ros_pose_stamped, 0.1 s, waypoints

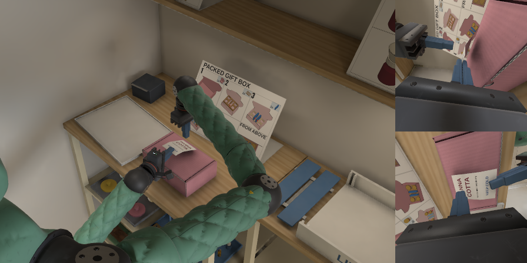R 900 -86 162, -1 0 -100, -91 40 1, 0. L 823 -56 132, 98 -16 -12, -11 5 -99, 0. Base. Camera -239 -563 1225, 71 27 -65, 36 -93 0
right_pose: {position: {x: 0.9002, y: -0.0864, z: 0.1622}, orientation: {x: 0.546, y: -0.838, z: -0.004, w: 0.006}}
right_gripper: {position: 0.0000}
left_pose: {position: {x: 0.8227, y: -0.0555, z: 0.1323}, orientation: {x: -0.475, y: 0.578, z: -0.499, w: 0.437}}
left_gripper: {position: 0.0003}
base: {forward: 0.0000, left: 0.0000, turn_left: 0.000}

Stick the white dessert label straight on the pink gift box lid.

right_pose: {position: {x: 0.9004, y: -0.0867, z: 0.1521}, orientation: {x: 0.545, y: -0.839, z: -0.002, w: 0.001}}
left_pose: {position: {x: 0.8180, y: -0.0573, z: 0.1174}, orientation: {x: -0.475, y: 0.578, z: -0.499, w: 0.437}}
left_gripper: {position: 0.0000}
base: {forward: 0.0000, left: 0.0001, turn_left: 0.001}
